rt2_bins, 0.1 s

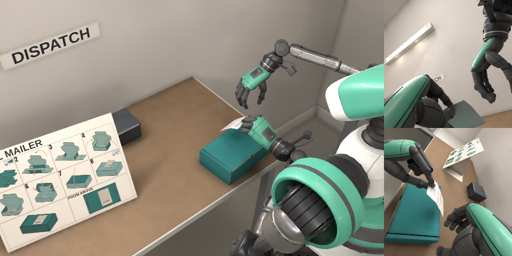R 515 -156 167, -5 -1 -100, 33 94 -3, 40, tips 15 19 125, 21 74 125, 4 74 125, -12 75 121, -28 77 109. L 450 -50 182, 89 -4 -45, -45 -22 -87, 0, tips 16 -41 123, 17 -51 125, 6 -45 63, -10 -43 56, -22 -42 51. Base. Camera -209 762 1137, 54 -48 -69, -65 -76 1

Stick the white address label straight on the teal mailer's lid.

0 131 125 127 130 125 149 149 128 128 128 128 128 128 128 128 128 128 128 128 128 128 128 128 126 126 128 128 128 255 128 128 128 128 128 128 128 128 128 128 128 128 128 128 128 128 128 128
